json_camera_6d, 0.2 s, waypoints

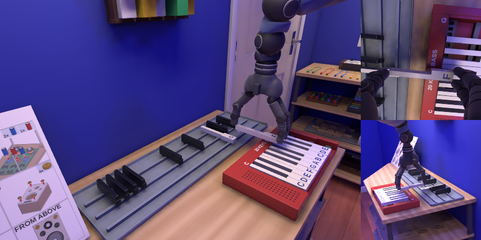R 245 22 749, 2 90 44, 75 28 -60, 138, tips 0 -81 178, 15 80 179, -15 80 179. Base. Camera 438, -3 -90 -43
{"arm": {"position": [0.245, 0.022, 0.749], "rotation": [0.660, -0.340, 0.670, 0.751, 0.280, -0.598], "gripper": 0.138, "thumb": [0.000, -0.081, 0.178], "index": [0.015, 0.080, 0.179], "middle": [-0.015, 0.080, 0.179]}, "base": [0.000, 0.000, 0.000]}

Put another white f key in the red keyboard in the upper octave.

{"arm": {"position": [0.341, 0.022, 0.742], "rotation": [0.668, -0.339, 0.663, 0.744, 0.277, -0.608], "gripper": 0.124, "thumb": [0.000, -0.072, 0.180], "index": [0.015, 0.073, 0.181], "middle": [-0.015, 0.072, 0.181]}, "base": [0.000, 0.000, -0.001]}
